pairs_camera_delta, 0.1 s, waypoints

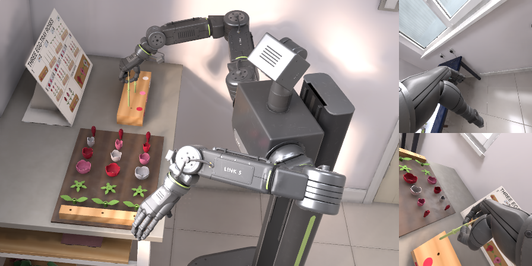R -265 -185 2043, -16 77 62, -90 15 -42, 0, tips 15 30 90, 16 45 92, 6 38 54, -9 35 48, -18 34 44. L -115 218 1345, -10 75 65, 80 -33 50, 81, tips 13 10 103, 18 -89 104, 3 -90 105, -11 -90 102, -24 -88 86. Base. Camera 1402, 10 -75 -65

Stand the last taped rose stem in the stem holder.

R: position x=+6 y=-15 z=+18 rotation rx=+0.2 ry=+0.1 rz=-0.1 grip=+1 thumb thumb_x=+1 thumb_y=+4 thumb_z=-2 index index_x=+0 index_y=-3 index_z=-2 middle middle_x=+0 middle_y=+0 middle_z=+0 ring ring_x=+0 ring_y=+0 ring_z=+0 little little_x=+0 little_y=+0 little_z=+0 | L: position x=+0 y=+1 z=-1 rotation rx=+0.1 ry=+0.1 rz=+0.1 | base forward=+0 left=+0 turn_left=+0.0
